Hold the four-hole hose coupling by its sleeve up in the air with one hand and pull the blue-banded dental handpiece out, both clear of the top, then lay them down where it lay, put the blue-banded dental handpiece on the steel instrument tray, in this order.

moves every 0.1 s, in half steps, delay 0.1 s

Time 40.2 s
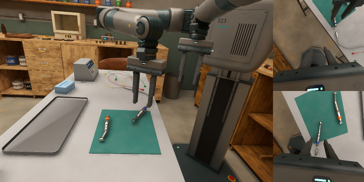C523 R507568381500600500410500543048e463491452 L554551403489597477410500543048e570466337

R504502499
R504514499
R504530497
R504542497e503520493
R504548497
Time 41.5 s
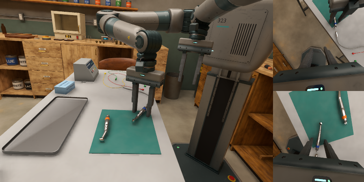C523 R507578380500600500409500542021e464496451 L554551403489597477410500543048e570466337

hold
hold
R502498500
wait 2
R502476500500496500500
R498450498500492500500
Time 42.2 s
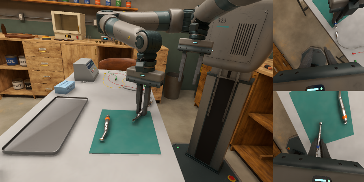C523 R508578380500600500410500543015e464496451 L554551403489597477410500543048e570466337

R481418496500486500500
R458400492500480502500
R424410487500478500500
R394432483500476500500
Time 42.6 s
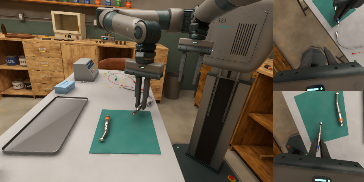C523 R505569380500600500407500537015e463491453 L554551403489597477410500543048e570466337

R373462479500478500500e494478530
R361480478500478502500e496484521
R356492475500480502500
R356496475500480502500
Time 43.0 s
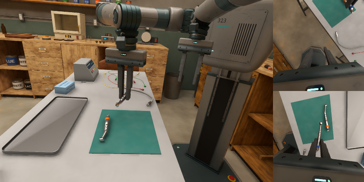C523 R485561377501600500403501524015e462486458 L554551403489597477410500543048e570466337

R354496475498480502500
R354498477498480502500
R354498477498480502500
R354500475498480502500
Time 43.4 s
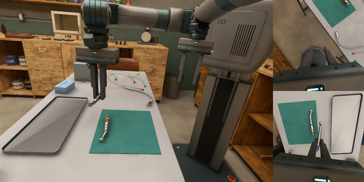C523 R463560373501600500401501514015e462487457 L554551403489597477410500543048e570466337

R356500475499480504500e510504451
R360506474499480504500e514504440
R379532480499482504500
R405562485499486504500
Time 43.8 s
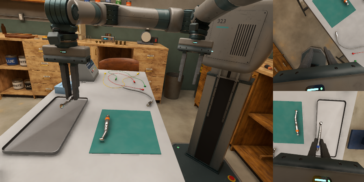C523 R441561369502600500400502503015e464488450 L554550403489597477410500543048e570466337

R441580490
R469580496
R491564496
R500546500
